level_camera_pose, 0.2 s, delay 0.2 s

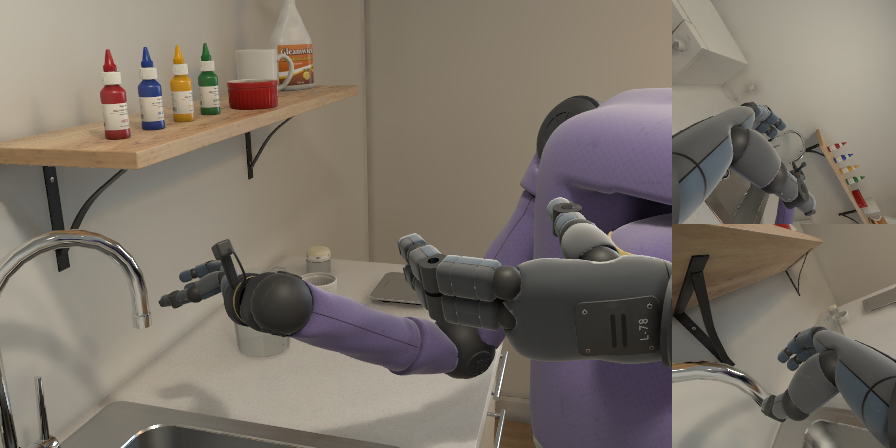R -220 336 865, -94 27 21, 22 0 98, 49, tips 17 8 106, 26 73 107, 7 73 107. L 94 131 412, -28 -10 95, 94 -23 25, 83, tips 17 11 104, 26 -92 107, 7 -92 107. Camera 1504, -1 28 96, 100 3 0
R445584466406527521522500598049t500500500i500500500m500500500 L524533353472490595594477525083t500500500i500500500m500500500

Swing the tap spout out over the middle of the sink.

R437587468406528521522501598050 L524533353472490596594478525083
